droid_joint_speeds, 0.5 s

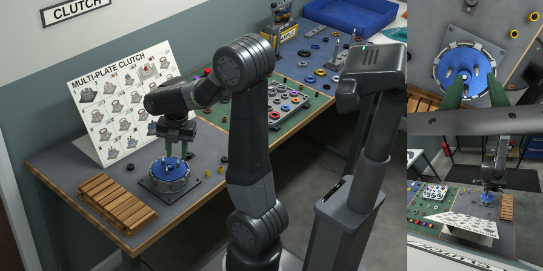R joints 0 18 104 0 58 59, 425 -68 981, 0 0 -100, -86 -51 0, 35. Torso joints 434. Base. Camera -395 713 1945, 53 -58 -62, -73 -69 2

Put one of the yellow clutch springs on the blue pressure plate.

[0.48, 0.11, 0.19, 0.00, -0.31, -0.48, 0.68, 0.000, 0.000, 0.000, 0.000]
